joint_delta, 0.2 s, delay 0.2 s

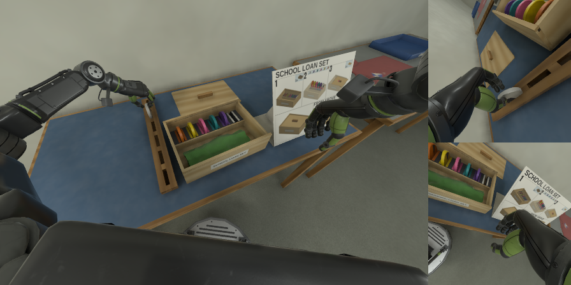R joints 98 69 -69 133 92 -94 53, 345 -231 227, -21 -6 -98, 95 20 -22, 34, tips 15 23 124, 21 71 125, 4 71 125, -13 72 122, -28 74 109. L joints 76 62 -76 75 105 -54 -61, 584 379 90, 26 13 -96, -50 86 -1, 18, tips 15 -32 124, 23 -64 125, 6 -64 125, -10 -40 66, -21 -39 60. Torso joints 360. Base. Camera 95 9 519, 59 6 -81, 11 -99 0

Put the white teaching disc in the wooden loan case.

R500500500500500500500501t500500500i500500500m500500500r500500500l500500500 L481497501496501518489492t501493498i500504499m500503499r500500498l500500499 B500500500
